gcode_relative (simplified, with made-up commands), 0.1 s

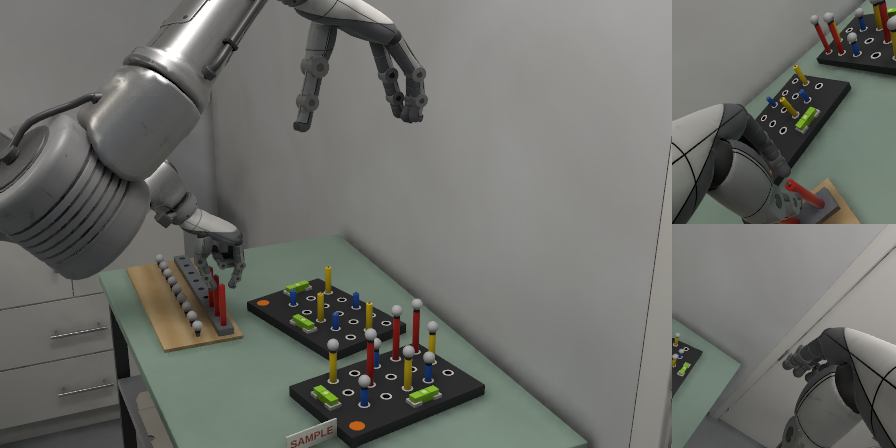R 538 -427 564, 0 0 -100, 100 0 0, 104, tips 9 -10 133, 25 112 135, 7 113 135, -11 113 131. L 550 175 109, 1 0 -100, -99 13 -1, 9, tips 16 -33 134, 16 -69 135, 7 -47 80, -11 -44 71. Base. Camera 148 -1282 792, 37 86 -36, 92 -40 0

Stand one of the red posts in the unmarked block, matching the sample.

T2 G91 G1 X0.1 Y-0.1 Z-0.9 A0.0 B0.0 C0.0 S8.9
